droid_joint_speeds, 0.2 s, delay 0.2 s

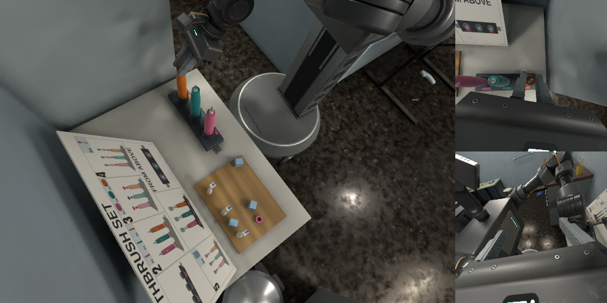R joints 94 43 -28 113 -65 53 -75, 351 -138 1288, -28 89 -35, 96 29 -5, 110. L joints 118 4 -114 104 -64 -13 4, 594 30 952, 57 -6 -82, -10 -99 0, 19. Torso joints 634. Base. Camera 754 425 1500, -27 -24 -93, -87 49 12

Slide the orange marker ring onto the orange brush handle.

[0.00, 0.00, 0.01, 0.02, 0.01, 0.00, 0.02, 0.00, 0.01, 0.01, 0.00, 0.02, -0.01, -0.01, 0.01, 0.65, 0.000, 0.000, 0.000, 0.00]
